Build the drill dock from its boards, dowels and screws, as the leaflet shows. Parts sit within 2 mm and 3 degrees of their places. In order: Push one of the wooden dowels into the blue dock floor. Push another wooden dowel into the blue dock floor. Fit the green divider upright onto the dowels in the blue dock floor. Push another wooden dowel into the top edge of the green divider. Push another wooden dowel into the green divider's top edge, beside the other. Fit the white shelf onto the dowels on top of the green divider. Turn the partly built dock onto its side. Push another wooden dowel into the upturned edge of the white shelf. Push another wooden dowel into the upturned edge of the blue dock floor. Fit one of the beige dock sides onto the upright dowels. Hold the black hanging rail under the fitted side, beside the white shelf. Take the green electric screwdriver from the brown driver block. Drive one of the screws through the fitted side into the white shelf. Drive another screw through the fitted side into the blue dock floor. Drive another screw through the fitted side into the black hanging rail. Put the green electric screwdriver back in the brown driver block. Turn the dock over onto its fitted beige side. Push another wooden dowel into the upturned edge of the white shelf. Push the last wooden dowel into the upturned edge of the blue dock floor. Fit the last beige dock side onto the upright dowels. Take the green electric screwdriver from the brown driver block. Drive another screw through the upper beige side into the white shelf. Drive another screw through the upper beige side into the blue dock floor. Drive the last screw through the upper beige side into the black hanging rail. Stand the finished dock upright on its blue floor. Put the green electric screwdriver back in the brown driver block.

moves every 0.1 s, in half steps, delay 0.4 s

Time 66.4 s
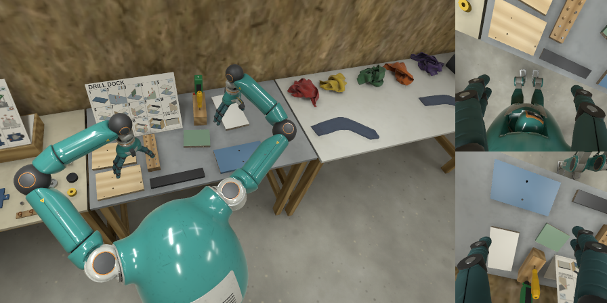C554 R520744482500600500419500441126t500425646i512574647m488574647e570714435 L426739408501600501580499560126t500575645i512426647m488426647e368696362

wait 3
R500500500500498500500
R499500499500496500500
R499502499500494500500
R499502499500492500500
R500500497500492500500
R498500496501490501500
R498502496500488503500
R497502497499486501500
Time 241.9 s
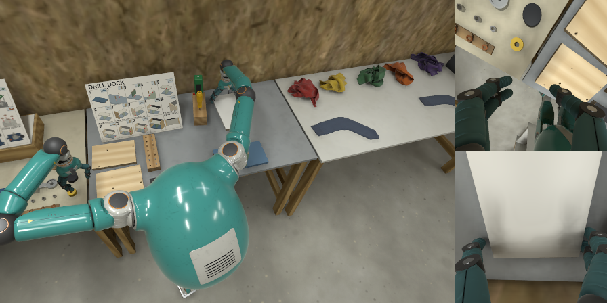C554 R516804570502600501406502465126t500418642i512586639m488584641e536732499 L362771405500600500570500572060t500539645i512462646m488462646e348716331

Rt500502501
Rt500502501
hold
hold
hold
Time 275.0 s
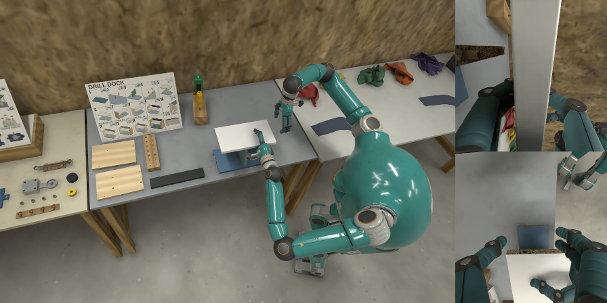C554 R578751478500600500528500404079t500451645i512547647m488547646e629715529 L549762469472500596500400500009t500514645i512488645m488488645e576782342

hold
hold
hold
L499516507496496504500
L496530513493492505500e524534524
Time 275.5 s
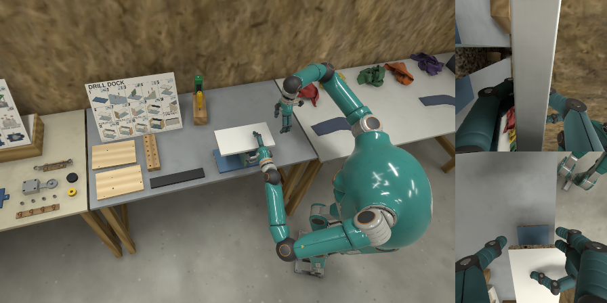C554 R578751478500600500528500404079t500451645i512547647m488547646e629715529 L549766469472500596500400500009t500514645i512488645m488488645e579787342

L498522509
L500506503
hold
hold
L500498500
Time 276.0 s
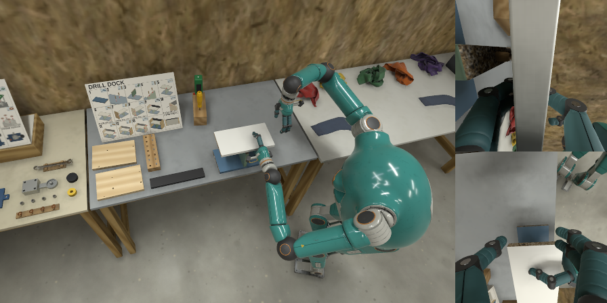C554 R578751478500600500528500404079t500451645i512547647m488547646e629715529 L548769470469502595501400502009t500514645i512488645m488488645e581791345

hold
R497500497
R480500493
R457498485 L500500500e504508504
R434498478500498500500e458486460 L500502500e509512505
R416498473e450478448 L499504499e507510504
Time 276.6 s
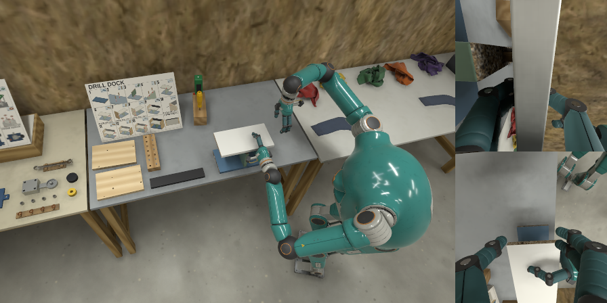C554 R578751478500600500528500404079t500451645i512547647m488547646e629715529 L548770471469502595501400503009t500514645i512488645m488488645e582792346

R409496470499498501500e444486439 Le507508504
R409500470e444494434 L500502500
R409498470500498503500e442502427 L501502501
R411500471e445502421 L500504500e509510505
R422506473500498503500 L501502499
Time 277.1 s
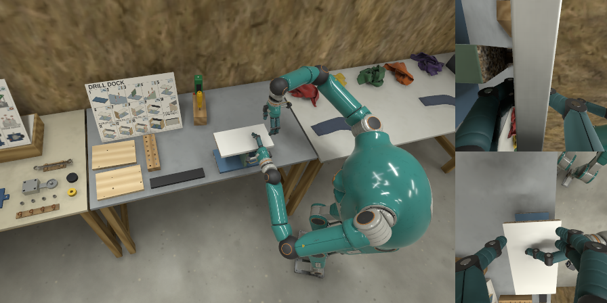C554 R562751473501600500529500404079t500451645i512547647m488547646e619713520 L548771471469502595501400503009t500514645i512488645m488488645e584794347

R436516478 L501504499
R458536487
R477554493 L500502500
R491556498500498500500
R497546500 L500502500
